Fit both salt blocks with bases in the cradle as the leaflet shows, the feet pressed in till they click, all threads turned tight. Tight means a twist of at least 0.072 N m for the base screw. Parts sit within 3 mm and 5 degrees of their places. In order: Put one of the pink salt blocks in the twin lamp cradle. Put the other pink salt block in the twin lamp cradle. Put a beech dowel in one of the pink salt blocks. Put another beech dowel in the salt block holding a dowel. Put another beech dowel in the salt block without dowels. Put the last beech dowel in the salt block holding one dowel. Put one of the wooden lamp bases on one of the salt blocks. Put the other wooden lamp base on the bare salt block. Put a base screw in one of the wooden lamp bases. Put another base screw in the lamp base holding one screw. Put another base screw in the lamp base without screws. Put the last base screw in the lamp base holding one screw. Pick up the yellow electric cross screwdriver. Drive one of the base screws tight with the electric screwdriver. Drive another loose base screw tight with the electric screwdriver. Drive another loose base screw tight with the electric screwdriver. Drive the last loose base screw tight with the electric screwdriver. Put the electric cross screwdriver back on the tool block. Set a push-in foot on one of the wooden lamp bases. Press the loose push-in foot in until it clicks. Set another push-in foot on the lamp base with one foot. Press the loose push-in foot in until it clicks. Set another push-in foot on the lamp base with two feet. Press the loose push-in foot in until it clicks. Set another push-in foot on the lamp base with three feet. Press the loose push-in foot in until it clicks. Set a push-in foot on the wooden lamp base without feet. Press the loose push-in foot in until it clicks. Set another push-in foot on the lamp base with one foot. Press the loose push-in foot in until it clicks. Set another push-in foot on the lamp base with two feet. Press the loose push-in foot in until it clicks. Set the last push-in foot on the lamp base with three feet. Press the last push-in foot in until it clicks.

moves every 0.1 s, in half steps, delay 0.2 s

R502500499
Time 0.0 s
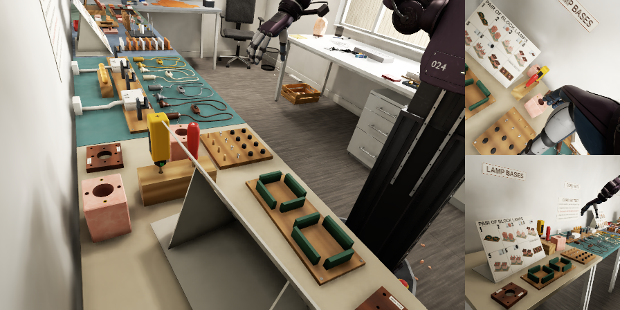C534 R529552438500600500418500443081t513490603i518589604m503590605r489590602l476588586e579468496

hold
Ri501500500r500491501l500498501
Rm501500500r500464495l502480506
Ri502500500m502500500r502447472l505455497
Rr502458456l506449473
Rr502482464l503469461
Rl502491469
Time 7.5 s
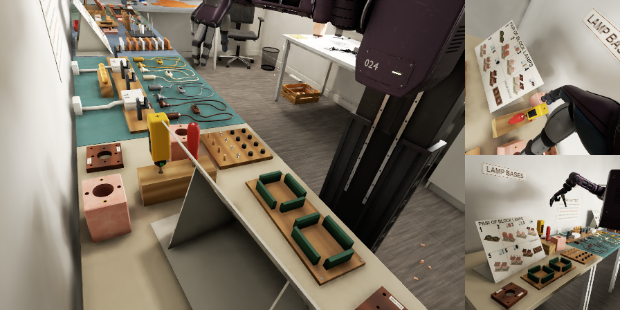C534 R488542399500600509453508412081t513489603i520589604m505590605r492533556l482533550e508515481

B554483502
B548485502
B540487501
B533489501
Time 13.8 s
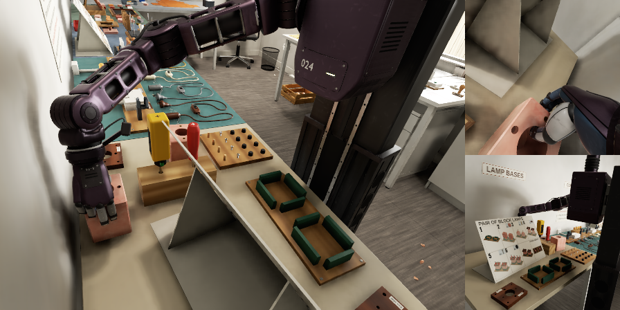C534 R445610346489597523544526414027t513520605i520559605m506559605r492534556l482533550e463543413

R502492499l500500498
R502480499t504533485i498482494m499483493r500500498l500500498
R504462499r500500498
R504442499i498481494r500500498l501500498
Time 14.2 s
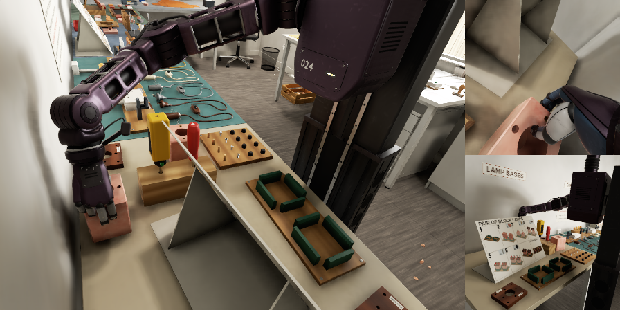C534 R445610346489597523544526414023t513523604i520558605m505558605r492534553l482533548e463543413

R506422498
R506398498r500500498l500500498e484452509
R505386495e483440507
R503388497e487444504
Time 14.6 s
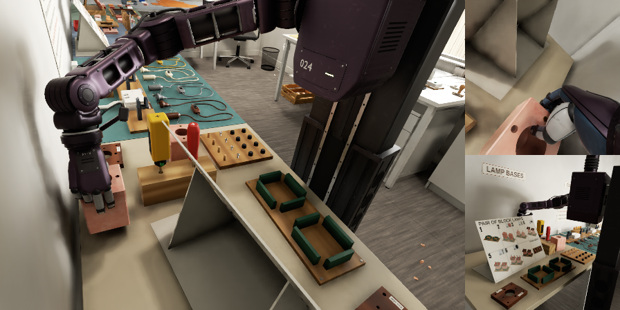C534 R445600347489597522544525414023t513522604i520558605m504558605r492534551l483533546e462540416

R504392499r500501498l500501499e488438501
R502392499e489422497
R504392499e491406498
R506390498
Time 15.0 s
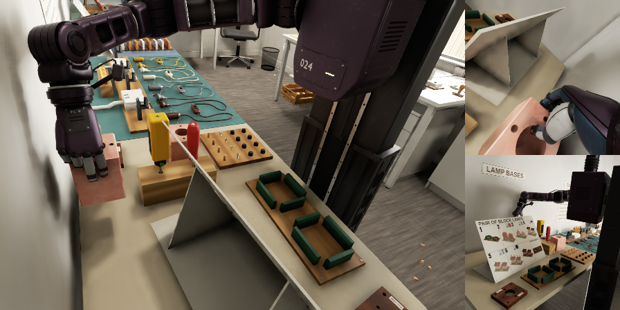C534 R444579346489597522544524413023t513522604i520558605m504558605r492534549l482534544e459529418

R506394498t503532485r500501499l500501499e502418493
R504400499e507416494
R502414499e510420491
R504432499e510442493
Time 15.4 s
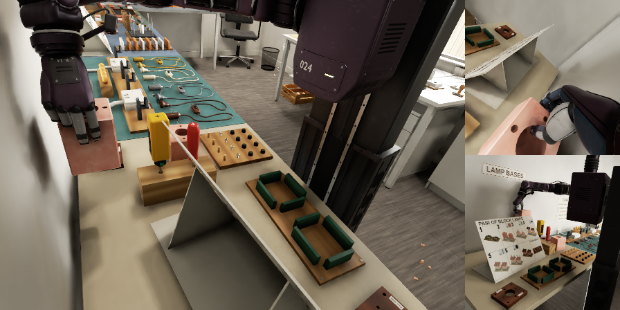C534 R445560346489597522544524414023t513522604i520558605m504558605r492535548l482535543e457513418

R504450499e510456491
Re506476492
hold
hold
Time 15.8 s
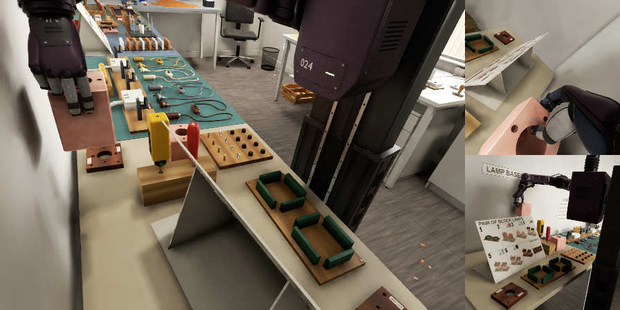C534 R444549346489597522544524414023t513523604i520558605m504558605r492535547l482535543e459501418

hold
R506488500505500503500
R506484500
R506472498e503476495
R506456498e501458498
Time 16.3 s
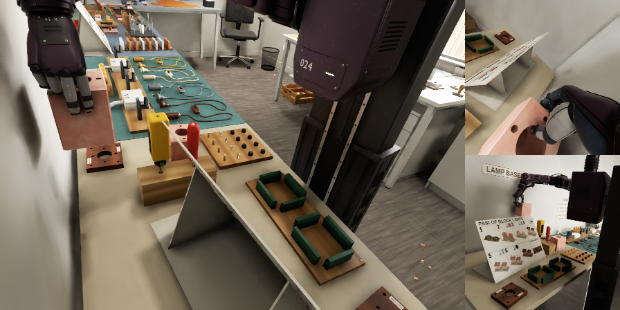C534 R444549346489597523544525414023t513523604i520558605m504558605r492535547l482535543e459500417

R506440498e501444498
R506436500e501442498
R506440500e501444498
R506452500e503454497
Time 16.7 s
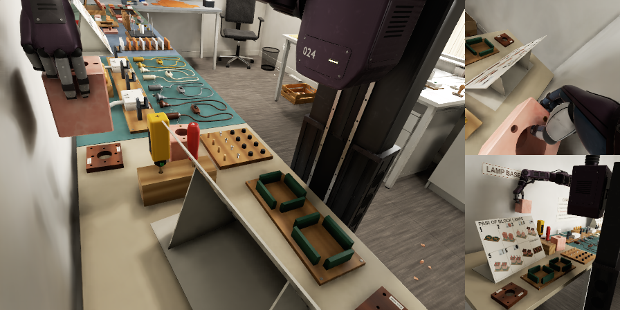C534 R444542346489597523544525414023t513522604i520558605m504558605r492535547l482535543e459494417

R506470498e503476497
Re501494498
Rt502532485i497480493m501482492r499501499
hold
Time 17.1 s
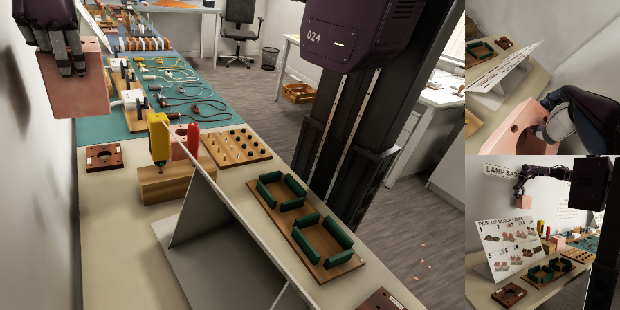C534 R444535346489597523544525414023t513523604i520558605m504558605r492535547l482535543e459486417

hold
hold
B496500501
B487500503
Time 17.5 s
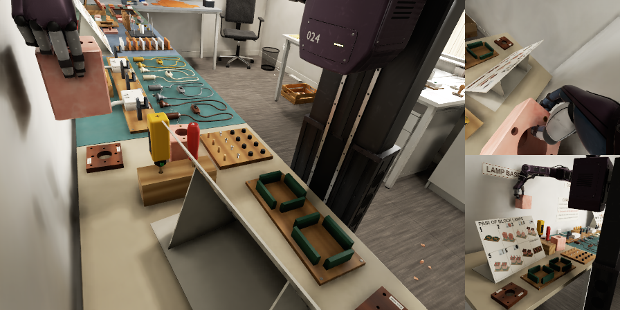C534 R444535346489597523544525414023t512523604i520558605m506558605r491536547l482535543e459486417

R509488502503500503500 B476500507
B466500509
B456500512
B448500514
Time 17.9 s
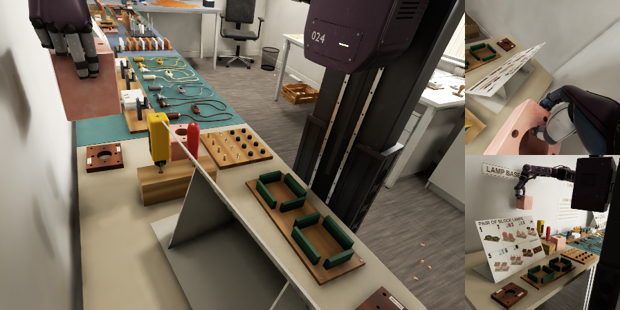C534 R450536348489597523545526414023t511523604i520557605m507559605r491536547l482535543e463486420

B442500516
Rt506532485 B437500517
B434500517
B434499517
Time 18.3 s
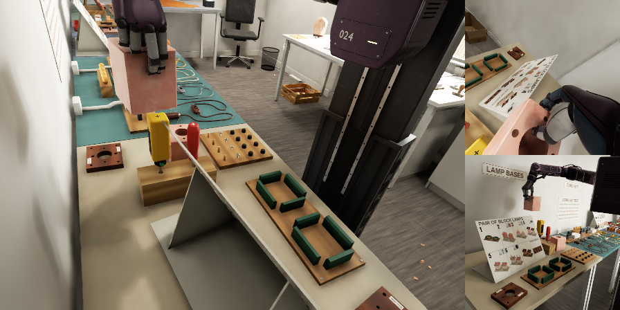C534 R472535357488597523549526416023t511523604i520557605m507559605r491536547l482535543e480486428

B433499518
B437500517
B442500516
B447500514
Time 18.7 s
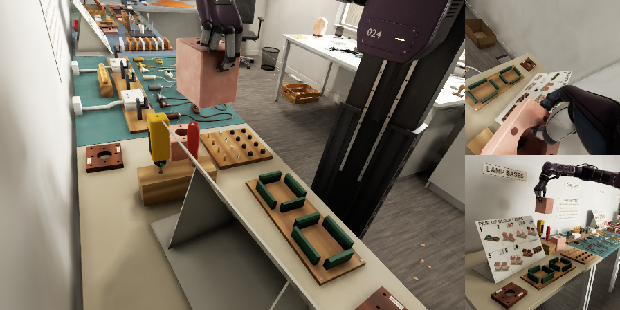C534 R498535370486597522553526419023t513522604i520557605m507558605r491536547l482535543e502486440

B455500512
B464500510
B474500507
B484500504
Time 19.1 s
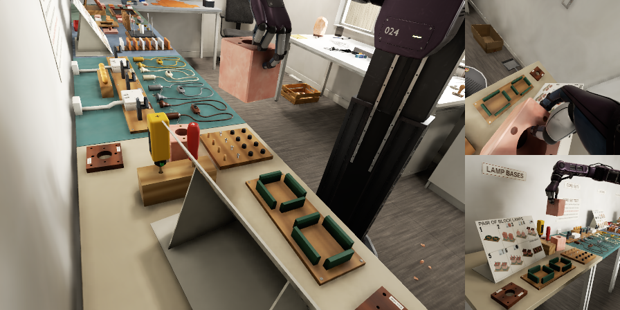C534 R518535380485597521556526421023t513522604i520557605m507558605r491536547l482535543e520487451

hold
hold
B500500500
R506494500
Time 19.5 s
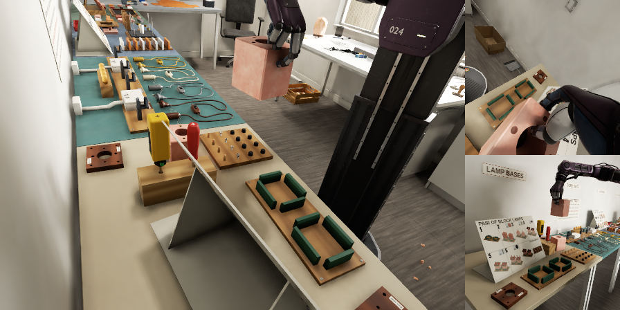C534 R522535382485597521557526422023t513522604i520557605m507558605r491536547l482535543e525486455

R510502506e502512499
R510516506e502528499
R504534501e503540495
R503544497e503544495
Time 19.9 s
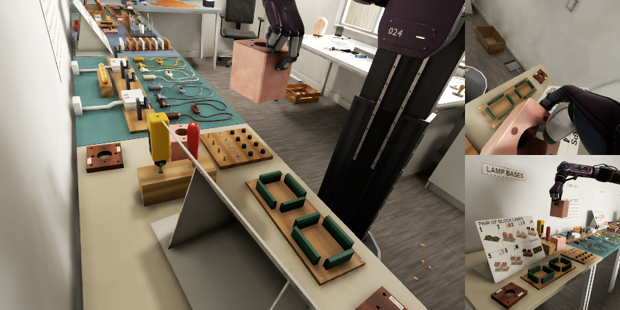C534 R522537382485597521557526422023t513522604i520557605m507558605r491536547l482535543e525487455

R504546499e501544498
R506532500e502536499
R507520502e504528499
R507526502e503532497
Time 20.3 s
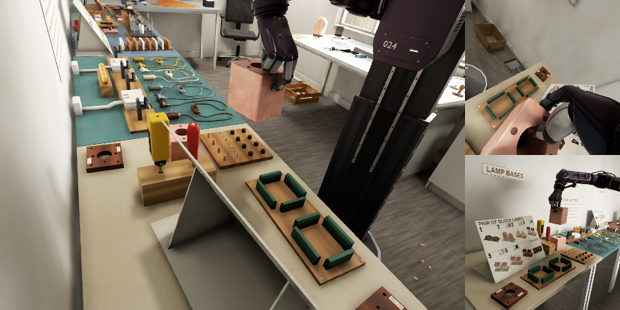C534 R522548382485597521557526422023t513522604i520557605m507558605r491536547l482535543e525497455

R506528500e503534497
R506528498e503532497
R506522498e505528495
R506524500e503532497
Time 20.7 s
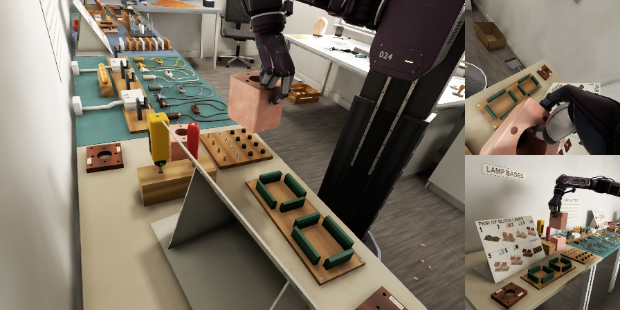C534 R522555382485597521557526422023t513522604i520557605m507558605r491536547l482535543e525504455

R506524500e504532499
R504528501t505532485i498481493e504534499
R504532501e503536497
R504530501e503534497
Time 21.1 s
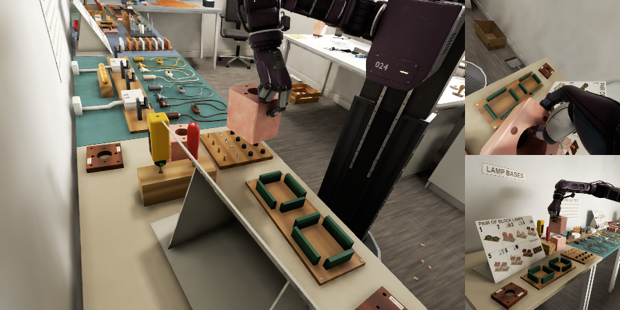C534 R522562382485597521557526422023t513522604i520557605m507558605r491536547l482535543e525511455

R506524500e503532497
R506516500e506526498
hold
hold
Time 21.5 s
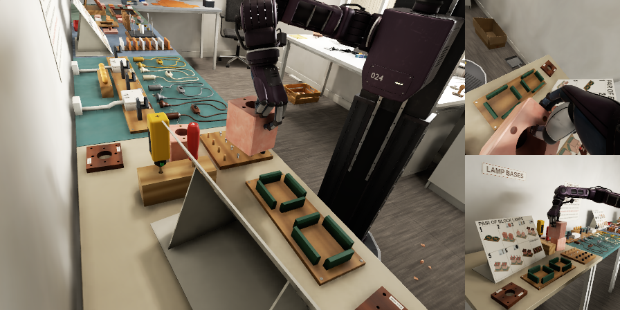C534 R522569382485597521557526422023t514522604i521557605m507558605r491536547l482535543e525519455

hold
hold
hold
hold
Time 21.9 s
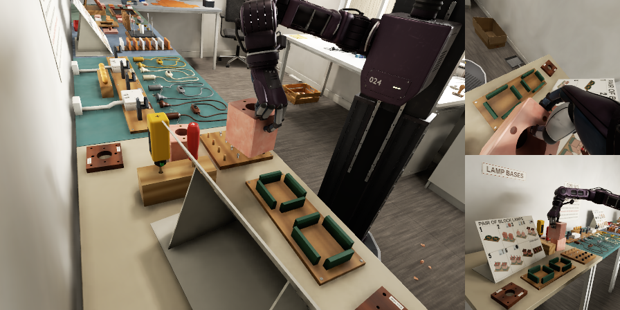C534 R522570382485597521557526422023t514522604i521557605m507558605r491536547l482535543e525521455

R521498486
R539508468503502503500
R559516450503504503500
R568522439503506503500
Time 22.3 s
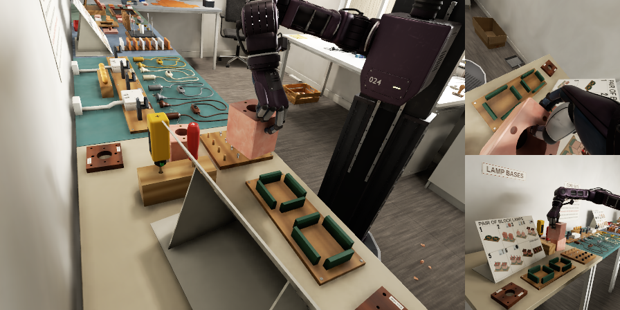C534 R524571381485597521557526422023t514522604i521557605m507558605r491536547l482535543e526521454

R575526435503508503500e532508437
R575526435503508503500t505533485m497481491e537510433
R575528435503508503500e543510432
R577528435505510503500e549512432
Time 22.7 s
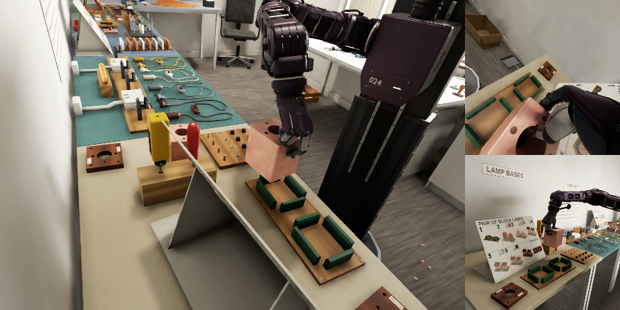C534 R537578368485596523553527420023t514522604i521557605m507558605r491536547l482535543e530524444

R579530434503510503500m500482492e555516428
R577528435503508503500e560518433
R573530436503508503500e566524433
R570530439503506503500t501533485e569532437
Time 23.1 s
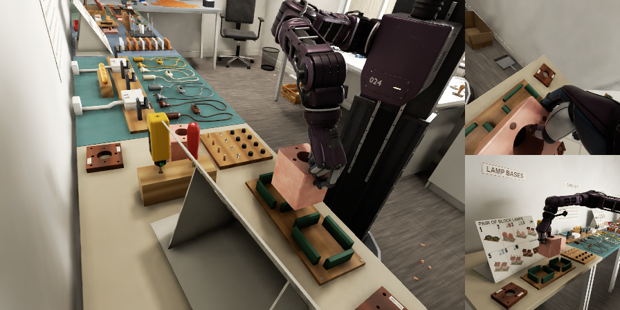C534 R551585355486596525548528417023t516522604i520558605m505557605r491536547l482535543e538527430

R560528448502506501500e564542449
R551526461502504501500e555544459
R533524476
R518514489
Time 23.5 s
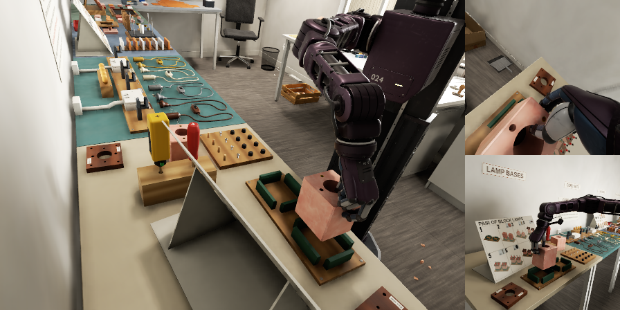C534 R563593343487596526544529415023t515522604i521558605m505558605r491536547l482535543e550534417

R506504498
hold
hold
hold
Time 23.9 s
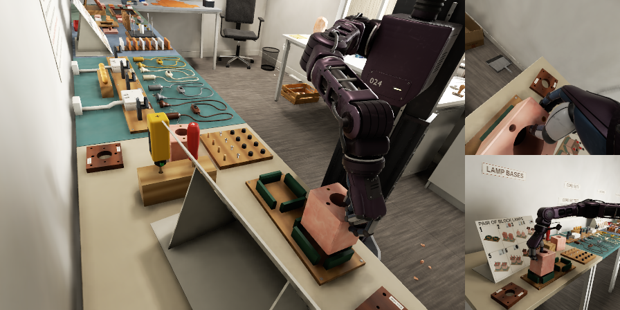C534 R566597340487596526544529415023t515522604i521558605m505558605r491536547l482535543e556540414

R505490503t500533485
hold
R505490505
R506490507
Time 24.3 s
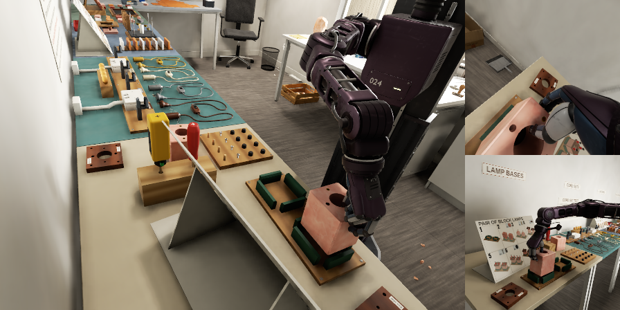C534 R566597340487596526544529415023t515522604i521558605m505558605r491536547l482535543e556540414

hold
hold
hold
R500492500505504505500
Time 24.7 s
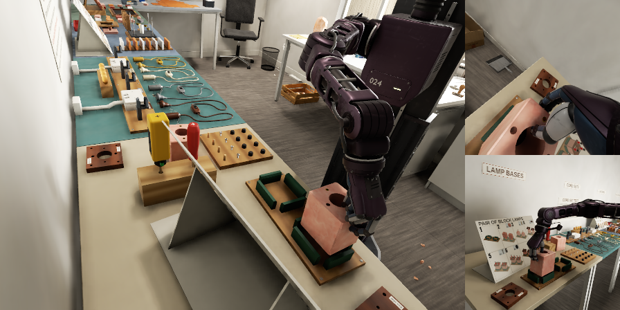C534 R567597341487596526544529415023t513522604i521558605m505559605r491536547l482535543e555539414

R498496499507506509500
R499506498505506509500e513518494
R502516499504504507500
R502522501
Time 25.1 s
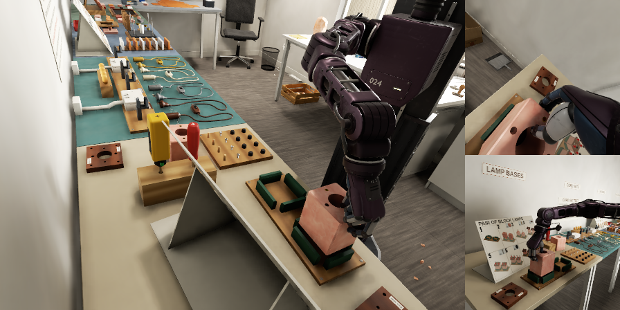C534 R566598340485595528541531414023t513522604i521558605m505559605r491536547l482535543e557540413

R503518503
R505520505
R503518503
R503508503
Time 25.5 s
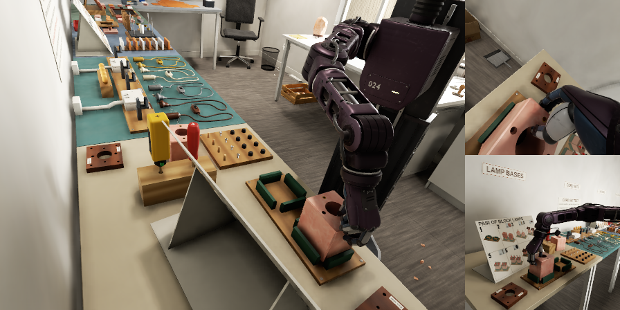C534 R566604340484595528539532414024t513522604i521558605m506559605r491536547l482535543e558545413

hold
hold
R503502503500500500500t502525490i498486495m499485494
Rt500509498i499495499m500495499
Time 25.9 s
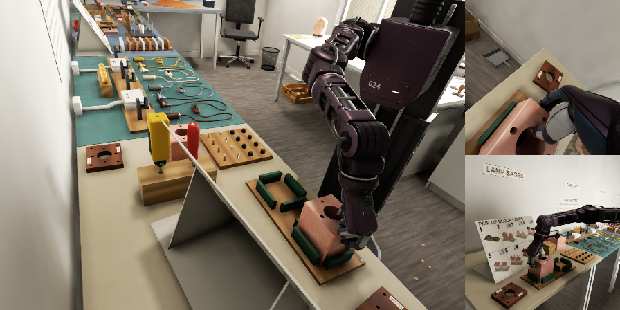C534 R566606340484595528539532414023t513522604i521558605m505559605r491536547l482535543e558547413

Rt500499500i500502500m500501500
Rt500497500i500503500m500504500
Rt500496500i500505500m500505500
Rt500491500i500508500m500509500r500499503l501498502
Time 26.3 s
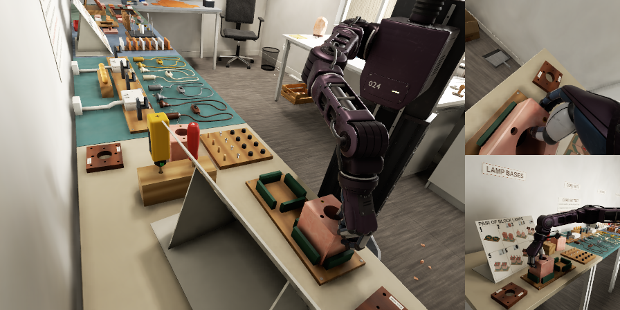C534 R566606340484595528539532414027t513520605i521559605m505560605r491536547l482535543e558547413

Rt500493500i499505500m500505500l500499502
Rt500496500i499502500m500501500r500499505l500499505
R501494502l500500503
R501476502t500501500i500499500r500500502
